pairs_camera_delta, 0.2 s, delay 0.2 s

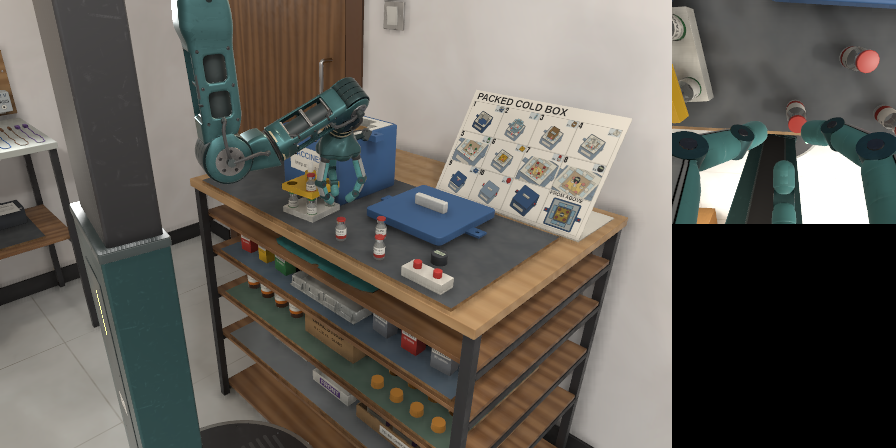R 5 -67 1193, 0 90 45, 27 43 -86, 33, tips 0 -24 152, 21 12 153, -21 12 152. Base. Camera 1438, 0 -90 -44

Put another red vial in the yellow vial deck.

position x=+7 y=+17 z=-6 rotation rx=-0.4 ry=+2.9 rz=+0.8 thumb thumb_x=+0 thumb_y=+0 thumb_z=+0 index index_x=+0 index_y=+0 index_z=+0 middle middle_x=+0 middle_y=+0 middle_z=+0 | base forward=+0 left=+0 turn_left=+0.0
